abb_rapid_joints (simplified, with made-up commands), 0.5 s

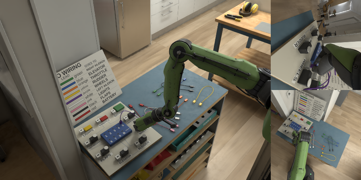R joints -63 128 112 -55 96, 474 -478 936, 11 -67 -73, 99 17 -1, 1, tips 15 35 124, 16 56 126, 7 45 63, -10 43 56. Torso joints 745. Base. Camera 824 313 1941, -30 -69 -66, -90 44 -4
MoveAbsJ [-62.9,127.9,111.9,-55.1,96.2], v10, fine, tool0;
g_MoveTo 0.7;
Set_thumb [14.8,35.0,124.2];
Set_index [16.0,56.4,125.7];
Set_middle [6.8,45.0,63.0];
Set_ring [-9.8,43.0,55.6];
Set_torso [744.6];
Set_base [0.0,0.0,0.0];

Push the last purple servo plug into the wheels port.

MoveAbsJ [-63.0,127.9,111.7,-55.0,96.3], v10, fine, tool0;
g_MoveTo 7.5;
Set_thumb [15.3,30.0,124.4];
Set_index [15.7,61.4,125.9];
Set_middle [6.8,45.0,62.8];
Set_ring [-9.8,43.0,55.5];
Set_base [0.1,0.0,0.0];
